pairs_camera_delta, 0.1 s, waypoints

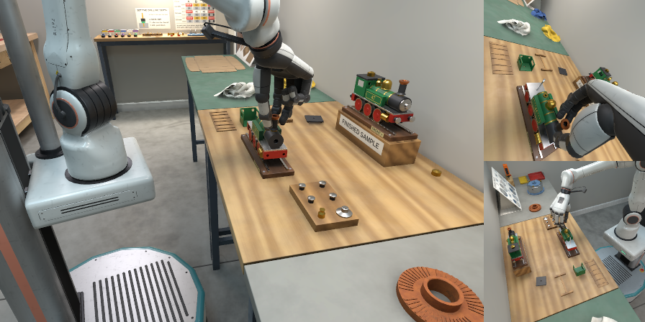R 78 -103 751, 0 88 48, 60 -39 70, 28, tips 21 42 176, 34 91 178, 9 91 177, -14 57 94, -30 55 85. Base. Camera 1260, 1 -88 -48

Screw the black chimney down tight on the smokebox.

position x=+2 y=+2 z=+0 rotation rx=+0.1 ry=-32.6 rz=-16.9 grip=+1 thumb thumb_x=+0 thumb_y=+0 thumb_z=+0 index index_x=+0 index_y=+1 index_z=-1 middle middle_x=+0 middle_y=+0 middle_z=+0 ring ring_x=+0 ring_y=-1 ring_z=-1 little little_x=+0 little_y=+0 little_z=+0 | base forward=+0 left=+0 turn_left=+0.0
